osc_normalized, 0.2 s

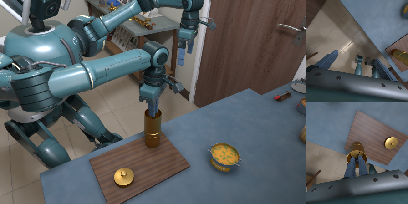R 496 -31 931, 0 1 -100, 0 -100 -1, 11. L 508 268 1005, 0 0 -100, 0 -100 0, 110. Base. Camera 710 -527 1397, -31 72 -62, 91 41 2

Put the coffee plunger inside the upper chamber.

[0.001, 0.003, -0.079, 0.000, 0.000, 0.000, 1.00, 0.000, 0.000, 0.000, 0.000, 0.000, 0.000, -1.00, 0.000, 0.000, 0.000]
